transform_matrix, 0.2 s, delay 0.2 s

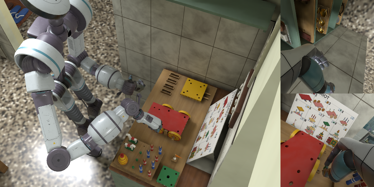R 618 -179 954, 8 6 -100, 98 -17 7, 0, tips 22 43 153, 25 72 154, 9 56 78. L 332 275 711, -44 83 -34, -71 -9 70, 56, tips 22 -19 153, 30 -96 155, 6 -96 154. Base. Camera 834 -949 2585, -19 50 -84, 95 31 -3
right matrix: 0.161 0.984 0.079 0.618 0.985 -0.166 0.056 -0.179 0.068 0.069 -0.995 0.954; gripper: 0.000; thumb: 0.022 0.043 0.153; index: 0.025 0.072 0.154; middle: 0.009 0.056 0.078
left matrix: -0.548 -0.712 -0.439 0.332 -0.550 -0.089 0.830 0.275 -0.630 0.696 -0.343 0.711; gripper: 0.056; thumb: 0.022 -0.019 0.153; index: 0.030 -0.096 0.155; middle: 0.006 -0.096 0.154
base: 0.000 0.000 0.000

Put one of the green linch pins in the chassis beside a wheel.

right matrix: 0.280 0.956 0.087 0.622 0.958 -0.284 0.037 -0.166 0.060 0.073 -0.996 0.947; thumb: 0.024 0.054 0.150; index: 0.026 0.063 0.151
left thumb: 0.022 -0.020 0.153
